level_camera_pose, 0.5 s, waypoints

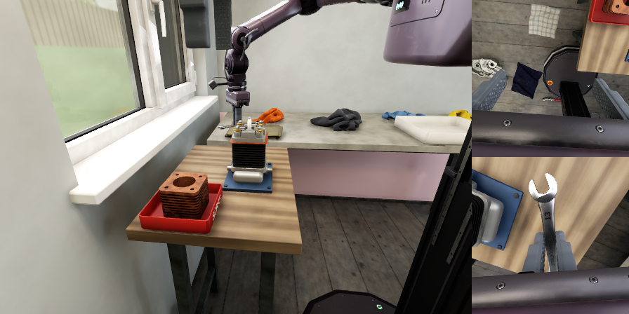R -1 242 878, -1 100 0, -37 -1 93, 13. L -24 -16 292, 0 100 0, 14 0 99, 110. Base. Camera 383, -1 40 92, 100 2 0
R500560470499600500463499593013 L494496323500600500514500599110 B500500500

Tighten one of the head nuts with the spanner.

R522542457500600500417500556000
